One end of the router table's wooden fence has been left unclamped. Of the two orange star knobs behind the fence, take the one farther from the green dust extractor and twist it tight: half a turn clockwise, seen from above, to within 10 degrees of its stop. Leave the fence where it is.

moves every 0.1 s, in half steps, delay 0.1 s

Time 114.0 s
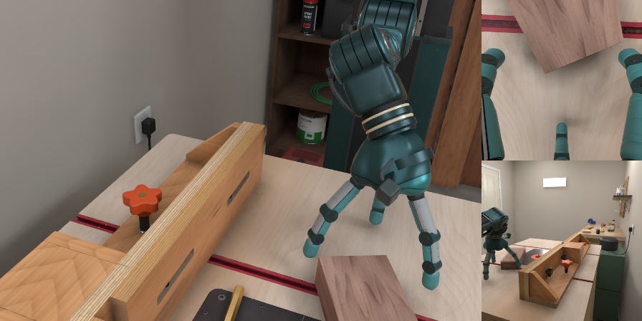C531 R549600374495599488433506574148t500416653i573542653m427542653e564552456

hold
R493484499498494505500
R483458492497484512500
R468428487494472522500
R454406485493462534500
R442398482492454543500
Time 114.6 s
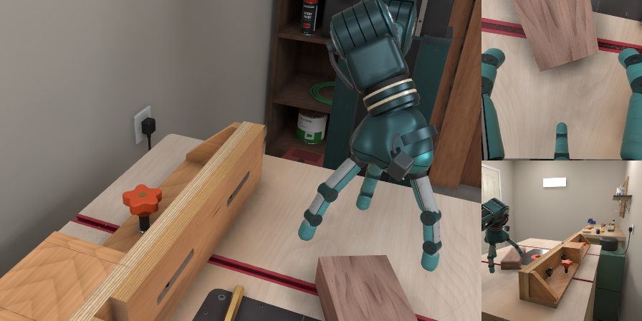C531 R544590373485597483423499564148t500416653i573542653m427542653e563551454

R434400478495448548500
R428408470496442552500
R425418463499440553500
R424432455501436554500
R426444449502434551500
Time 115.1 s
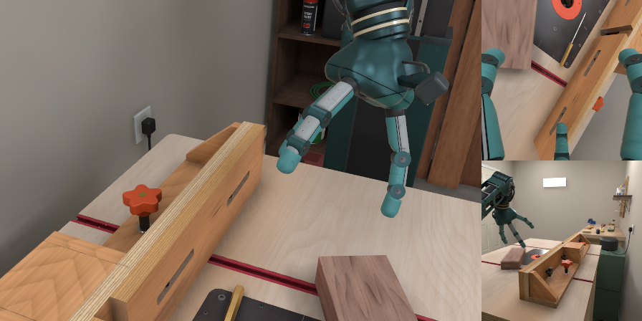C531 R523564363456581460410458515148t500416653i573542653m427542653e556543440

R431456445506432550500
R435466445507432547500
R437474449508432544500
R441482454511430541500
R450488465511436536500
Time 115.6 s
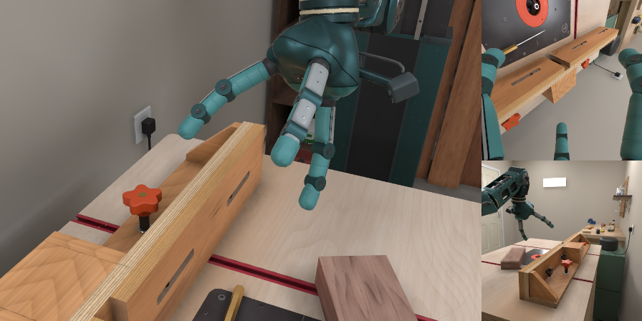C531 R507555350456566439438429468148t500416653i573542653m427542653e549535433

R461494475510448528500
R477496486506466519500
R491498495
R500498500501496502500
hold
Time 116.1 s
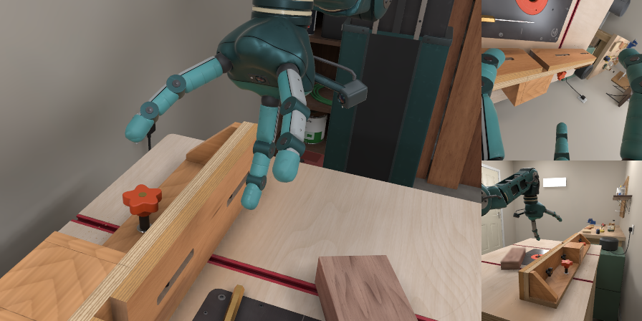C531 R500554345466563430466423447148t500416653i573542653m427542653e544529429

R500500500
hold
R488502497504484509500t500506500i495497500m505497500
R469502494511456521500t500512500i490494500m510494500
R457504497517436530500i490494500m510494500
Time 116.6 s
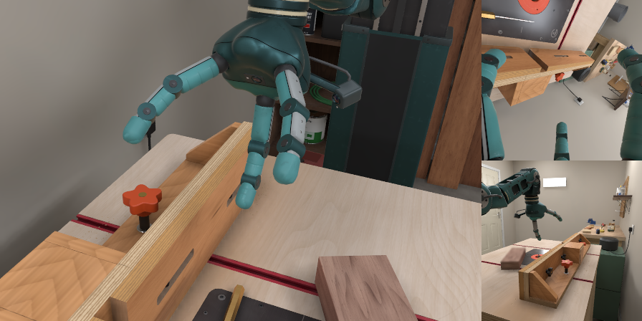C531 R499554345470563429474423442145t500419653i570540653m430540653e543529429

R455506506521430533500t500509500i491495500m509495500
R460510517523428529500t500506500i491495500m509495500
R462512527524428526500t500505500i491495500m509495500
R466512537526426524500t500505500i491495500m509495500
R469512544526426524500t500507500i491495500m509495500
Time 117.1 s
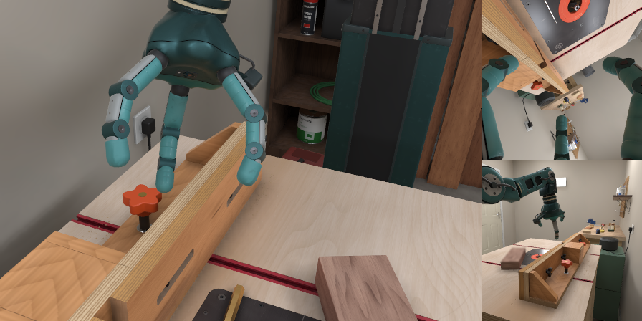C531 R488557350502575434542439432111t500433653i554531653m446531653e532519427

R469512550527426521500t500508500i490494500m510494500
R472512556526426519500t500508500i490494500m510494500
R472512560527424517500t500508500i490494500m510494500
R475512563526424515500t500508500i490494500m510494500
R477512562523424514500t500508500i490494500m510494500
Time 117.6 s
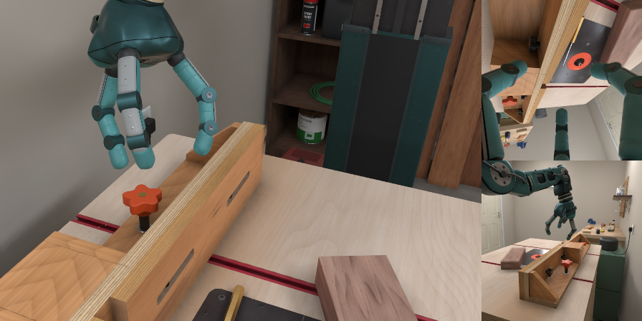C531 R481561363523588459583460462084t500444653i541524653m459524653e526515429

R478512560523424512500t500508500i491495500m509495500
R478514555522422510500t500511500i495497500m505497500
R478514551519420509500t500512500i496498500m504498500
R483512540515428509500t500512500
R487510530509442507500t500508498i488493496m512493496
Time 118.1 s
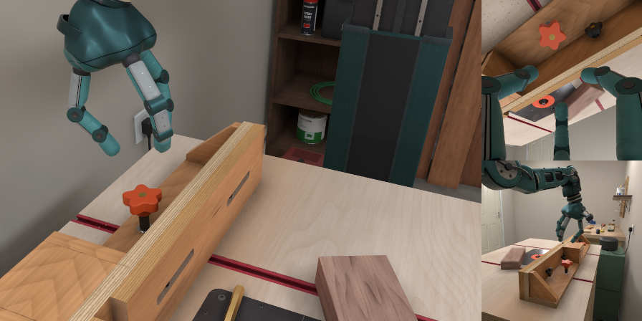C531 R475564380529596499593472525057t500461653i531518653m469518653e521511431

R491510519506460504500t500502500i499500500m501500500
R496506511503476503500t500501500
R497502503501488502500
hold
hold
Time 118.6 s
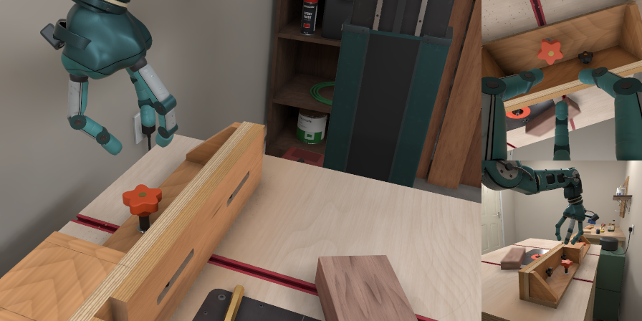C531 R474566383526596508586473544052t500465653i530517653m470517653e521511432

hold
R502506499
R502520499e501516497
R500536500e501532497
R500546500e499542498
R499546498e500542500
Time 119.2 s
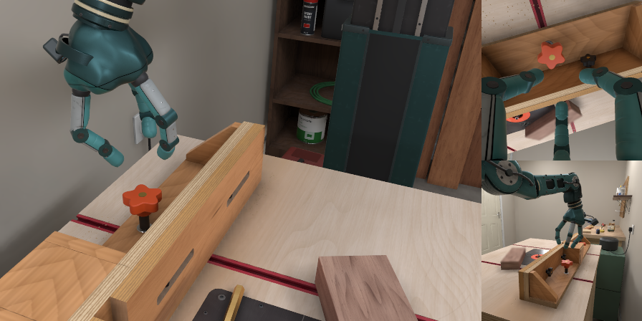C531 R474571383527596508586473543053t500465653i530517653m470517653e521515432

R500542500e500542500
R500526500e499538498
hold
hold
hold
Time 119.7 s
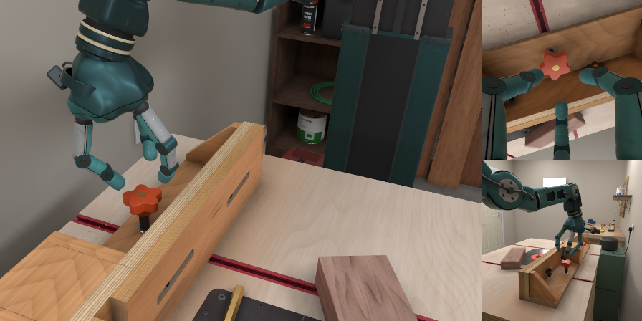C531 R473578382526596508586473543053t500465653i530517653m470517653e521524431

hold
hold
R501516502503498501500
R501532502503496501500
R501544502502496499500
R501546502
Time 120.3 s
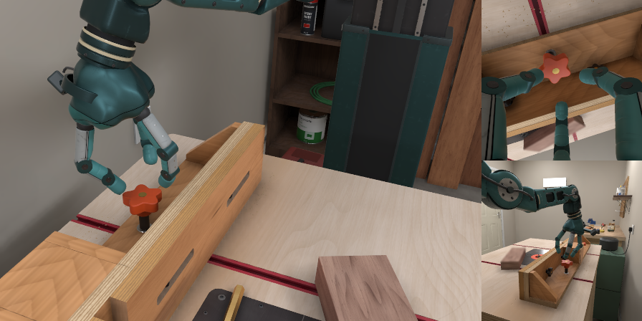C531 R474582383526596509585473544053t500465653i530517653m470517653e521524431

R499540503
R501532502
R500520500
R502512499
Rt500501500
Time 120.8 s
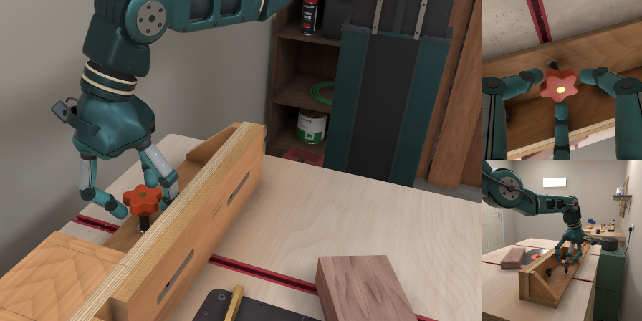C531 R473591383527596510585472545053t500464653i530517653m470517653e520523431

R500502500
hold
hold
Rt500503500i497498500m503498500
Rt500505500i495497500m505497500
Rt500505500
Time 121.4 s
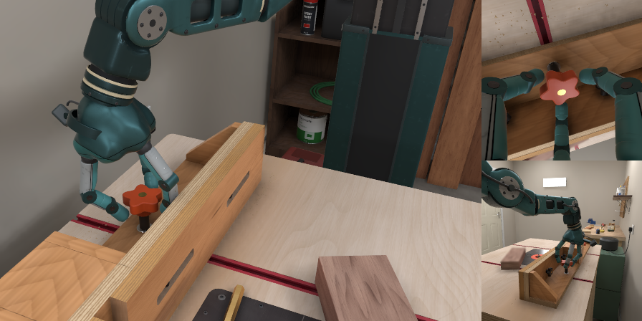C531 R473591383526596510585472545049t500467653i528516653m472516653e520523431

Rt500500499i495497500m505497500
Ri499499500m505497500
Rt500505498i495497498m505497498
Rt500512497i489494495m510494495
Rt500517495i483490492m515491492
R500498500500502500500m515491492
R500498500500516500500i484490493m515491493
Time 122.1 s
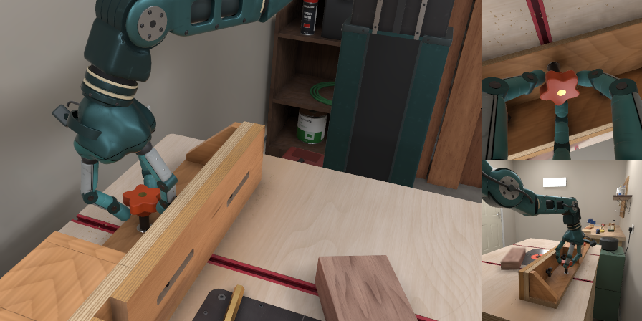C531 R474592383527596510585472545041t500468652i524514652m476514652e520523431

R498498501500530500500t500515495
R498496501500538500500
R498496501500540500500i485490493
R498498501500540500500
R498498501499540498500
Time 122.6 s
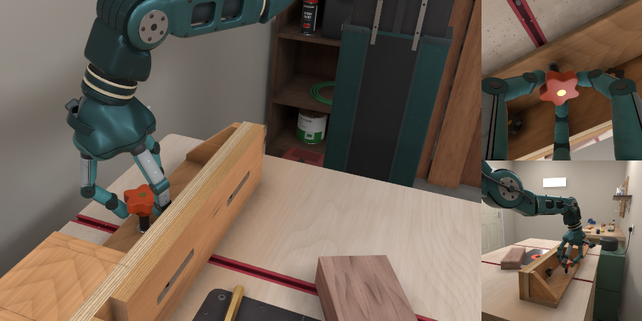C531 R474592383529596502594472519041t500468652i524514652m477514652e521523431

R498496501499540498500i485490493m514490493
R499498503500540500500i485490493m514490493
R499498503500540500500i485490493m514490493
R499496503499540498500i485489493m514490493
R499496503501540497500i485489493m514490493
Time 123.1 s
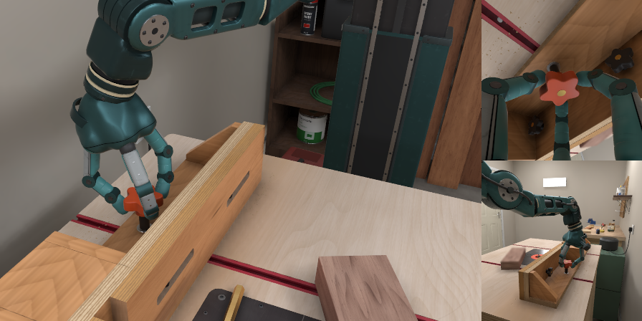C531 R473592383528596491594471484041t500469652i524514652m476514652e521524431

R499498503501538497500i485489493m514490493
R499498503500538500500i485489493m514490493
R500496504500540500500i485489493m514490493
R500496504499540498500i485489493m514490493
R500496504499540498500i486489493m514490493
